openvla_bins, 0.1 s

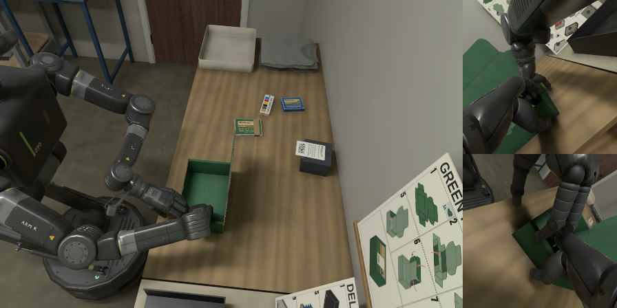R -103 252 1067, 14 66 74, -18 -72 67, 40, tips 15 19 124, 21 74 126, 4 74 125, -13 75 122, -27 77 109. L -193 208 1029, 31 63 72, -91 -4 42, 57, tips 15 -11 124, 21 -84 125, 4 -83 125, -13 -83 122, -27 -84 110. Base. Camera 1822, 4 -62 -78

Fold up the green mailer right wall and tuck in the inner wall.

129 128 128 128 128 128 108 128 128 128 128 128 128 128 128 128 128 128 128 128 128 128 128 128 128 128 128 128 112 128 128 128 128 128 128 128 128 128 128 128 128 128 128 128 128 128 128
